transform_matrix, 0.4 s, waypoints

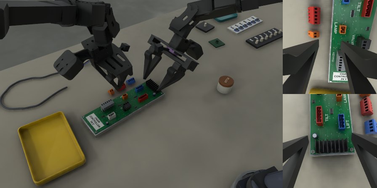R 355 53 40, -19 60 -78, 96 27 -3, 57. L 363 163 62, 1 -9 -100, -96 -27 1, 29. Camera -86 276 506, 64 -27 -72, -38 -92 1
right matrix: -0.190 0.963 -0.191 0.355 0.755 0.268 0.598 0.053 0.627 -0.031 -0.778 0.040; gripper: 0.057
left matrix: 0.271 -0.963 0.014 0.363 -0.958 -0.271 -0.094 0.163 0.094 0.012 -0.995 0.062; gripper: 0.029

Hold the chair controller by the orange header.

right matrix: -0.188 0.964 -0.190 0.349 0.756 0.265 0.598 0.097 0.627 -0.031 -0.779 0.048; gripper: 0.023
left matrix: 0.256 -0.966 0.042 0.311 -0.952 -0.259 -0.165 0.150 0.170 0.003 -0.985 0.058
